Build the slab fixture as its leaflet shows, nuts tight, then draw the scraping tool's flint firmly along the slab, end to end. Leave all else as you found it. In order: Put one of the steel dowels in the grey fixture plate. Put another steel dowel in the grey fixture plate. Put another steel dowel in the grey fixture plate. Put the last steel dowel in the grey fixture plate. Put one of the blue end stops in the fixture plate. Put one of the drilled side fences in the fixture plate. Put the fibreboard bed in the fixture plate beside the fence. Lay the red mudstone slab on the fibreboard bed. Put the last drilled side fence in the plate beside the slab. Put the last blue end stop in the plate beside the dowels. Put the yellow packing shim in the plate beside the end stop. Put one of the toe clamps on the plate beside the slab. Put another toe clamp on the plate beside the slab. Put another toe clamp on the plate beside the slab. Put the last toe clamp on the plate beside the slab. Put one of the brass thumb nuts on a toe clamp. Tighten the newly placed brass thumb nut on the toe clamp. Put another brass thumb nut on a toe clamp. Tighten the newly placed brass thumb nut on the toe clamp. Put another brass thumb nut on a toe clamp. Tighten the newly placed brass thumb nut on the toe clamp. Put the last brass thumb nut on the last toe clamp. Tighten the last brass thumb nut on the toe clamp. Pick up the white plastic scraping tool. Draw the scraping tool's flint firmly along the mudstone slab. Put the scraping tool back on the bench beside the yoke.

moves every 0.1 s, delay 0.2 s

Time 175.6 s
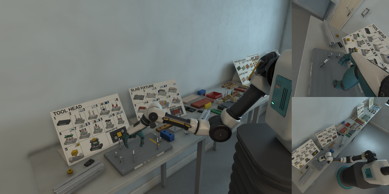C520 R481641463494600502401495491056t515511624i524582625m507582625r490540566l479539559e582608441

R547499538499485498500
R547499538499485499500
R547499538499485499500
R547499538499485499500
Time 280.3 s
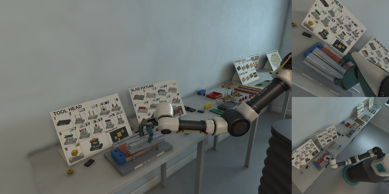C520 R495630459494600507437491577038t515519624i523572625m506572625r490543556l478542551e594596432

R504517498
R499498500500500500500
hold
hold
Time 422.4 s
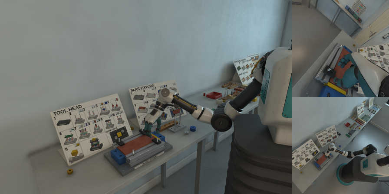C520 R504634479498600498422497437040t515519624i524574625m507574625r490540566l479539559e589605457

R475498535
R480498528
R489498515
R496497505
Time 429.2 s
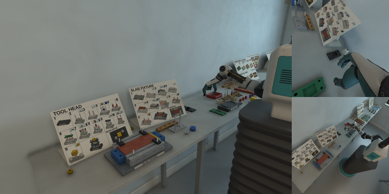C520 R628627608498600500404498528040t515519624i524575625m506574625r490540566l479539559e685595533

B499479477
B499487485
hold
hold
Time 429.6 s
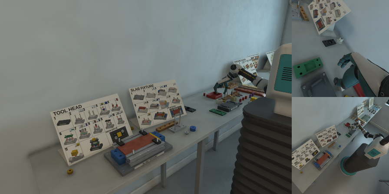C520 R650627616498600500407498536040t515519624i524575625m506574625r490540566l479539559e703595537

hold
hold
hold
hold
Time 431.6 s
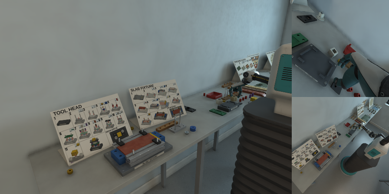C520 R689642628498600501434498575040t515519624i524575625m506574625r490540566l479539559e727589533

R521516504500508499500
R510510502
R503503500
hold
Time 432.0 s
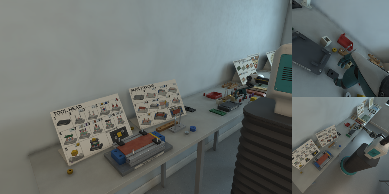C520 R699648631499600501443498582040t515519624i524575625m506574625r490540566l479539559e728589533

hold
hold
R499510499500501500500
R499521499
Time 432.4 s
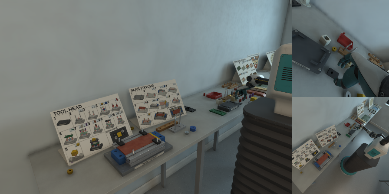C520 R699648631499600501443498582040t515519624i524575625m506574625r490540566l479539559e728589533

R498525499
R498518499
R499510498
hold
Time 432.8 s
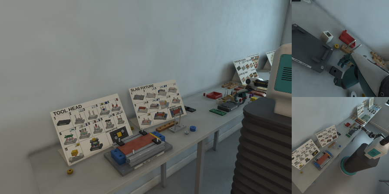C520 R699656631499600501444499583040t515519624i524575625m506574625r490540566l479539559e724592533

R499498499
hold
hold
Rt500505500i500495500m500495500
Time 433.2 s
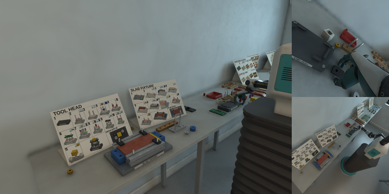C520 R699658631499600501444498583040t515519624i524575625m506574625r490540566l479539559e722592534

hold
Rt500505500i500495500m500495500
R500498498t500504500i500495500m500495500
Rt500504500i500495500m500495500
Rt500504500i500495500m500495500
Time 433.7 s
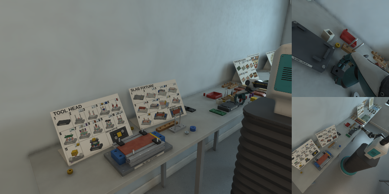C520 R699658631499600501444498583031t515523624i524570625m506569625r490540566l479539559e722593534

Rt500499500i500494500m500499500
Rt500504499i500498499m500498499
Rt501510498i499497499m500496498r500500498l500500498
Rt501516496i499496498m500494497r500500497l501500497
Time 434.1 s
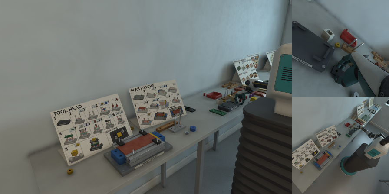C520 R699658631499600501444498583025t515525625i524565626m506566626r490540566l479539559e722592534

Rt501514497m500495498
Rt501514497i499493498m500493498r500500497l501501498
Rt501513497r500500497l500500498
Rl500500498
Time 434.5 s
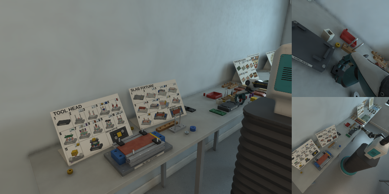C520 R699658631499600501444498583023t515527624i524565625m506565625r490540563l479540557e722593534

Rr500500497l500500498
hold
Rr500501497l500501498
R499495499
R499481499
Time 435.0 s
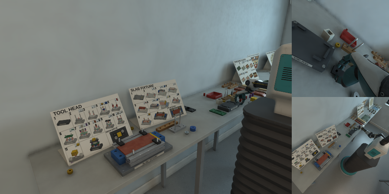C520 R699658631499600501444498583023t515527624i524565625m507565625r491540559l479540554e722593534

R499464499r499501499l500501498
R500451498
R499446497
R496445496r500501499
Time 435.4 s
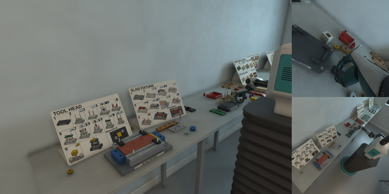C520 R699652631499600501444498583023t515527624i524565625m507565625r490541557l478541552e725591533

R490449493500499500500
R477462485500498500500
R465476477500496500500
R457489472500495500500
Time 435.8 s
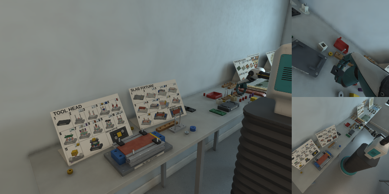C520 R697632630499600502444498583023t515527624i524565625m507565625r490542556l478542551e736583533

R454495471500495500500
R453498470500495500500
R454499471500495500500
R454499471499494500500
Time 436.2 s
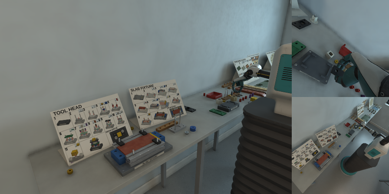C520 R680626618499600502438498579023t515527624i524565625m507565625r490542556l478542551e736587529

R455499471499494500500
R456498472500495500500
R461498475500496500500
R475498484
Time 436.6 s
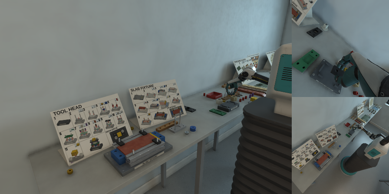C520 R665626607499600502433498574023t515527624i524565625m507565625r490542556l478542551e727596525

R489498493
R499499499500499500500
hold
hold
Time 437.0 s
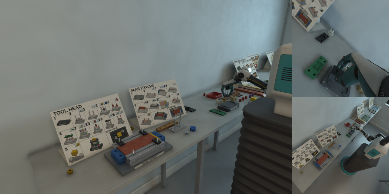C520 R655626600499600502431498572023t515527624i524565625m507565625r490542556l478542551e718604522

B500501502
B501502508
B503505518
R498498499 B505508528
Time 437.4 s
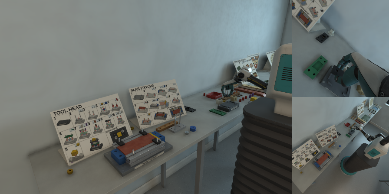C520 R655626600499600502430498571023t515527624i524565625m507565625r490542556l478542551e718603522

B507511538
B508514547
B509516555
B510518562
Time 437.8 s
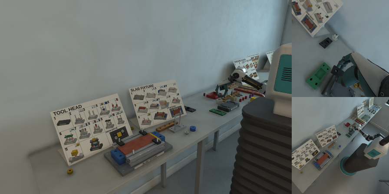C520 R641626599499600502425498566023t515527624i524565625m507565625r490542556l478542551e709604525

B511520568
B512523575
B512524578
B513525582
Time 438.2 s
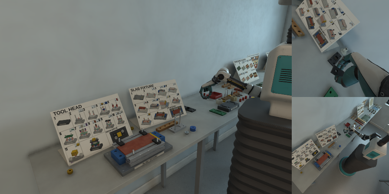C520 R607626592499600501415498552023t515527624i524565625m507565625r490542556l478542551e686604531

B513525584
B513525584
B513525585
B513525583
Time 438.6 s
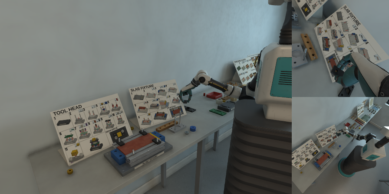C520 R564626573499600501405498531023t515527624i524565625m507565625r490542556l478542551e656604533

Ri500494499 B513524582
B512523577
B511522572
B510520566
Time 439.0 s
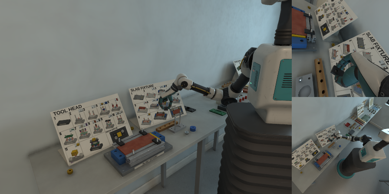C520 R525626545499600501400499507023t515527624i524565625m507565625r490542556l478542551e624603527

B510517560
B509515552
B507513542
B505510534
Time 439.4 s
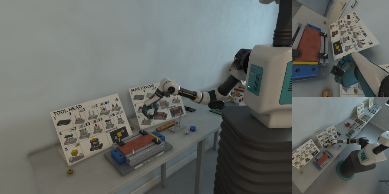C520 R498626511498600500401498485023t515527624i525565626m507565626r490542556l478542551e597603515

B504507525
B503504515
hold
hold
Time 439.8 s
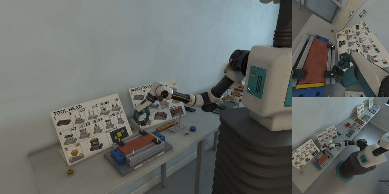C520 R489626497498600500403498477023t515527624i525565626m507565626r490542556l478542551e589603510

hold
hold
hold
hold
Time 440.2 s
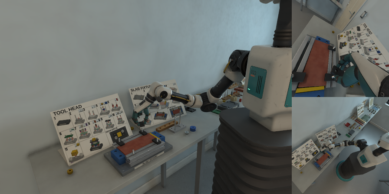C520 R488626496498600500403498476023t515527624i525565626m507565626r490542556l478542551e588603509

Rt502513496m499493497
hold
hold
hold
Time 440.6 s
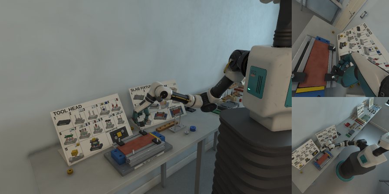C520 R489626495498600500403498476023t515527624i525565626m507565625r490542556l478542551e588603509

R495497483500496500500
R489497467500491500500
R484496452500487500500
R482497447500486500500
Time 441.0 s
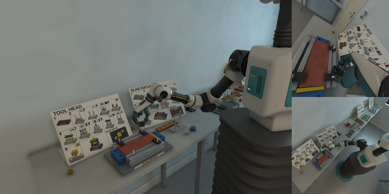C520 R488626492498600500404498473023t516527624i525565626m506565625r490542556l478542551e585606503

R481496444500486500500
R481496444500485500500
R482496447500485500500
R483497451500486500500
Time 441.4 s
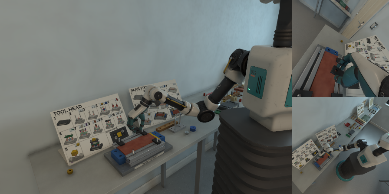C520 R481626471498600499411498455023t516527624i525565626m506565625r490542556l478542551e574609480

R487501459500489500500
R491504468500492500500
R496503483
R499499493
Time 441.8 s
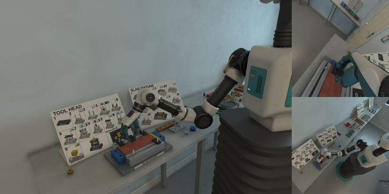C520 R476626454499600499419499441023t516527624i525565626m506565625r490542556l478542551e568607467

hold
hold
hold
R505505497499499500500
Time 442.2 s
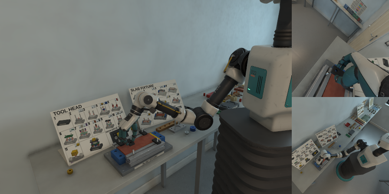C520 R475627450499600499421499439023t516527624i525565626m506565625r490542556l478542551e567606464

R508512494499498501500
R508516495t500513497i498493498m500494498
R505512496500499500500
R503507498500499500500
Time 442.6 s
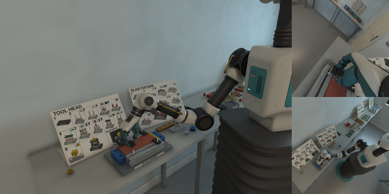C520 R476630449499600498422498438023t516527624i525565626m506565625r490542556l478542551e569608464

R501501499
hold
hold
hold
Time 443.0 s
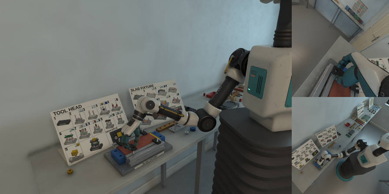C520 R477633448498600498423498437023t515526624i523565626m506565625r490542556l478542551e571609463

R502499498
R502501498501501500500
R502503498
R502504498
R501505498
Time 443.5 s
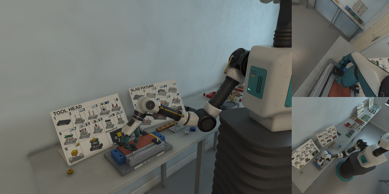C520 R477634448498600498422498437023t515526624i523565626m506565625r490542556l478542551e571609463

R501505499
R501504499
R502504499
R501504499500500500500
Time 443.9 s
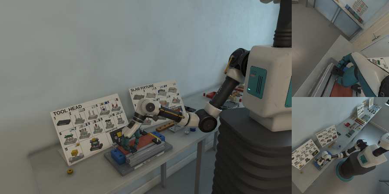C520 R477636448499600499422498437023t515527624i523565626m506565625r490542556l478542551e572609463

R501504499
R501503499
R501504499
R501504499
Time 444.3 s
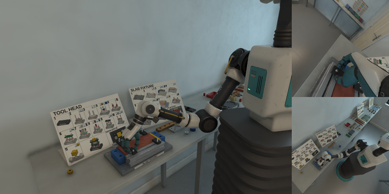C520 R478639448499600499422498437023t515527624i523565626m506565625r490542556l478542551e572610463

R501504499
R501503499
hold
hold
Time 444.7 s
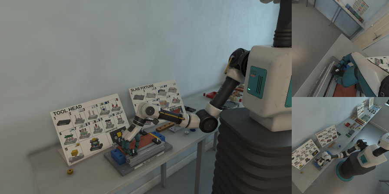C520 R478641448499600499422498437023t515527624i523565626m506565625r490542556l478542551e573610463

hold
Rt500507499i500496499m500497499
Rt500501500i500499500m500499500
Rt500498500i500502500m500502500
Rt500497500i500504500m500504500
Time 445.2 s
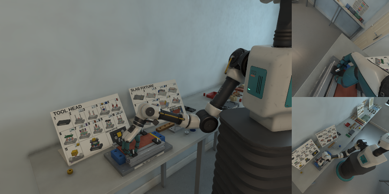C520 R478642448499600499422498437024t515526624i524565626m506565625r490542556l478542551e573610463

Rt500495500i500508500m500507500r500499502l500499501
Ri500506500m500506500r500499504l500499504
Rt500498500l501498506
Rm500501500r500499506
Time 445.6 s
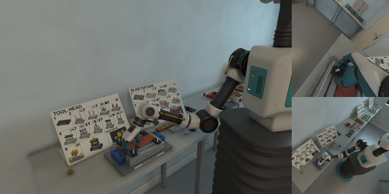C520 R478642448499600499422498437031t515523624i524569626m506569625r490542556l478541551e573610463

Rt500501500l500500502
Rr500499505l500500502
Rr500500502
Rr500500502
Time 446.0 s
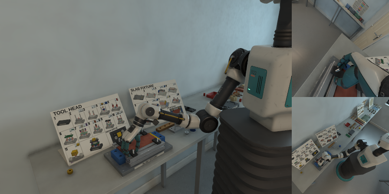C520 R478642448499600499422498437037t515521624i524573626m507573626r490541563l479540557e573610463

Rl500500502
R501497500t500498500i500502500m500502500
R500485501
R499470503500501500500i500501500
R494463512500506500500
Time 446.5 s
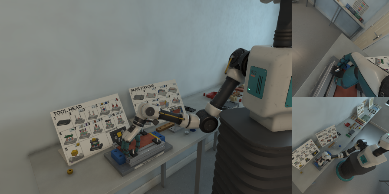C520 R478641448499600499422498437038t515521624i524574626m507573626r490540566l478540559e573610463

R490467524500512499500l501499500
R486477533501515499500
R485483534501515499500
R490491523500510500500
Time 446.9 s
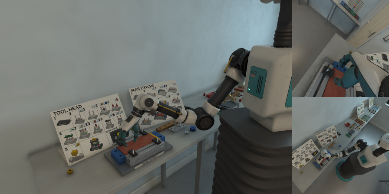C520 R474629454499600499416499446040t515520624i524574626m507575626r490540566l479539560e569608466

R496495509500505500500
hold
hold
hold
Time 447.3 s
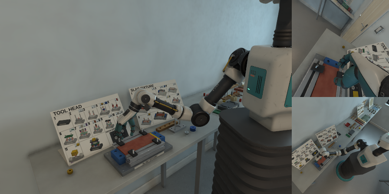C520 R470626462500600499410500456040t515519624i524574626m507575626r490540566l479539559e565605471

B501501499
B506504497
B512510493
B520516489
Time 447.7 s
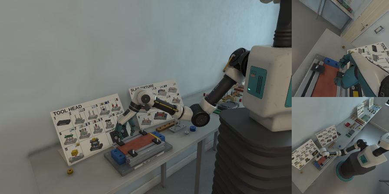C520 R470626462500600499410500457040t515519624i524574626m507575626r490540566l479539559e565605471

B526521486
B533525483
B538529480
B542533477
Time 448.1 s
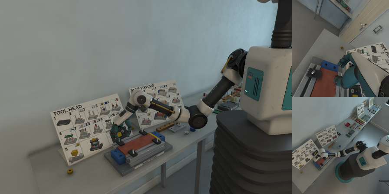C520 R463626458500600499408499460040t515519624i524574626m507575626r490540566l479539559e557605462

B545535475
B549537474
B550538473
B550539473
